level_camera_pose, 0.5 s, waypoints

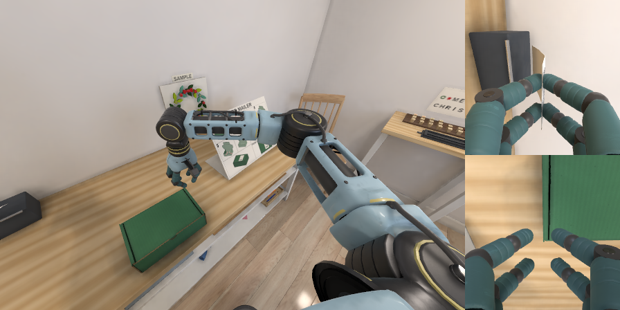R -159 407 360, -7 99 8, -76 0 -65, 17, tips 18 -17 131, 19 17 131, -19 17 131, -19 -17 131. L -713 426 203, -71 21 67, -15 -98 14, 0, tips 19 5 130, 19 -5 130, -19 -5 131, -19 5 131. Base. Camera 1372, 0 64 77, 100 0 0
R460602340493599508424500435017t500500500i500500500m500500500r500500500 L322606301429521567485402514000t500500500i500500500m500500500r500500500 B500500500

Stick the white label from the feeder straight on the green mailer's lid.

L326602298429521567485402514000t500482489i500526482m500528481r500470479
